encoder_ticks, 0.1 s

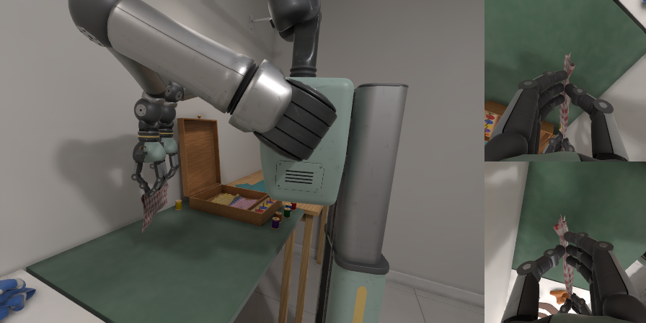R joints 124 29 -121 106 -68 24 -28, 519 -145 224, 0 0 -100, -97 -22 0, 0, tips 0 -9 144, 23 7 146, 0 8 145, -23 7 146. L joints 118 11 -110 103 -71 25 13, 479 15 222, -1 0 -100, 98 21 -1, 0, tips 0 8 144, 23 -6 146, 0 -9 146, -23 -6 146. Torso joints 731. Base. Camera 81 647 437, 18 -97 -16, -98 -19 5
3454,2372,674,3258,1270,2320,1726,0,0,-9,144,23,7,146,0,8,145,-23,7,146,3396,2175,800,3215,1246,2327,2198,0,0,8,144,23,-6,146,0,-9,146,-23,-6,146,731,0,0,2048

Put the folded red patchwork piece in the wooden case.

3456,2383,672,3264,1271,2318,1723,0,0,-6,143,23,8,146,0,3,143,-23,7,146,3396,2165,802,3211,1244,2329,2201,0,0,6,143,23,-6,146,0,-3,143,-23,-7,146,731,-3,-33,2000
